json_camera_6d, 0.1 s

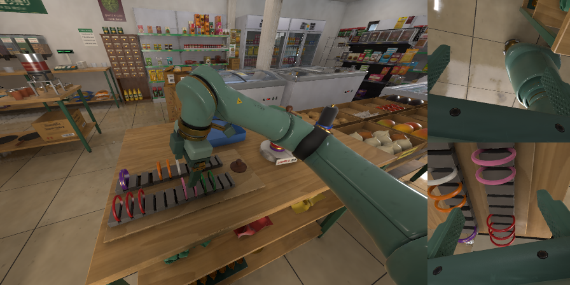R -77 69 383, -27 75 60, 48 65 -60, 87. L -456 122 159, 0 83 55, 94 -19 28, 110. Base. Head -20 34. Camera 420, 0 -83 -56
{"right": {"position": [-0.077, 0.069, 0.383], "rotation": [0.838, -0.130, 0.530, 0.477, 0.647, -0.595], "gripper": 0.087}, "left": {"position": [-0.456, 0.122, 0.159], "rotation": [-0.337, -0.519, 0.786, 0.941, -0.189, 0.280], "gripper": 0.110}, "base": [0.000, 0.000, 0.000], "head": [-0.343, 0.591]}

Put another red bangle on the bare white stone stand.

{"right": {"position": [-0.132, 0.077, 0.370], "rotation": [0.838, -0.006, 0.546, 0.422, 0.641, -0.641], "gripper": 0.087}, "left": {"position": [-0.456, 0.122, 0.158], "rotation": [-0.337, -0.519, 0.786, 0.941, -0.190, 0.279], "gripper": 0.110}, "base": [0.000, 0.000, 0.000], "head": [-0.343, 0.591]}
